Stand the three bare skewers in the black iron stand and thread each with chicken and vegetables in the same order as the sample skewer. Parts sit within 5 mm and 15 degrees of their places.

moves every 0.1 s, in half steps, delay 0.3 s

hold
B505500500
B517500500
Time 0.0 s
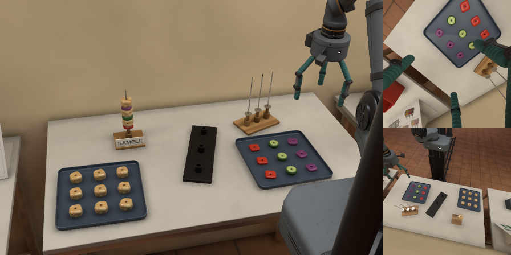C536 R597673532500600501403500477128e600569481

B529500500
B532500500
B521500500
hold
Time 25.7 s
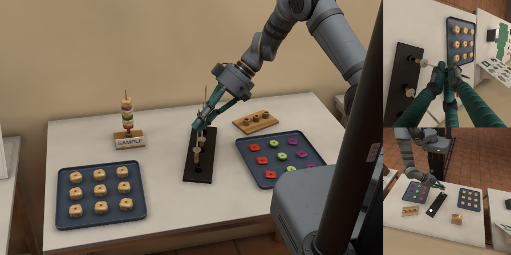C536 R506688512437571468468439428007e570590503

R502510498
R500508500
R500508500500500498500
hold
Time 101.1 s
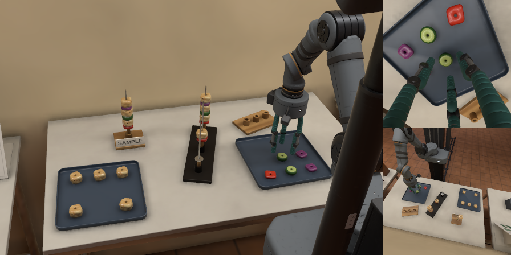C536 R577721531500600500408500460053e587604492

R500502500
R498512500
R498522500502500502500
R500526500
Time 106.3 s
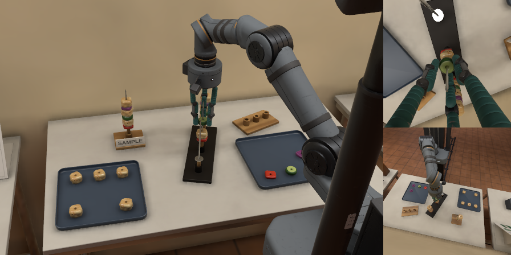C536 R511701537500600500408500460033e547615491

hold
hold
hold
hold
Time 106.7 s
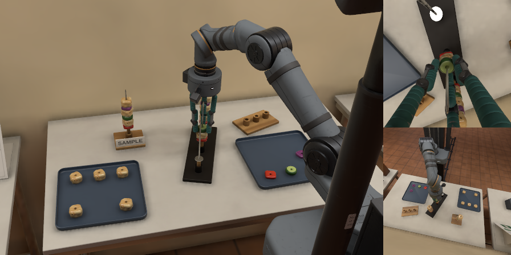C536 R511706537500600500408500460033e546617492

hold
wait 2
R500468500
R500434500
R496406497
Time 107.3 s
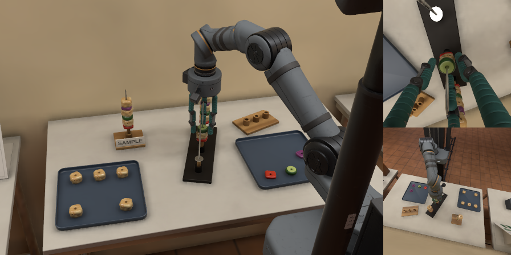C536 R511706537500600500408500460047e546617492

R489396492
R472402478500498500500
R452420461500496500500
R431450444502494502500
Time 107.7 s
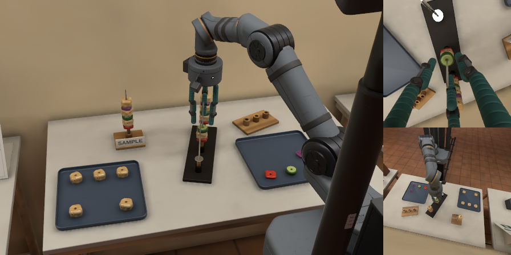C536 R511694537499600501408499460047e547614490

R419480434502494502500
R414504427502494502500
R414518429502494502500
R414526429501494504500e461508468
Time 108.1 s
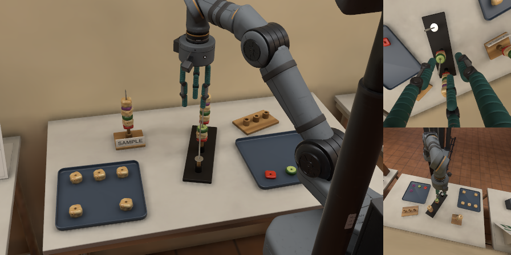C536 R502677530497600501409498458047e542611485

R416532429501492504500
R419536434501492506500
R417538434501492506503
R417540432501494506500
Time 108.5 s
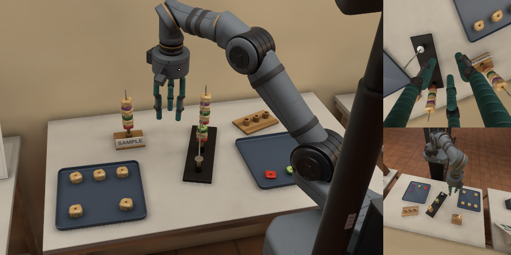C536 R483680514496600503411497454047e533611477

R417542434503494507500
R419544434503492507500
R421544434501492506500
R420544436501492504500
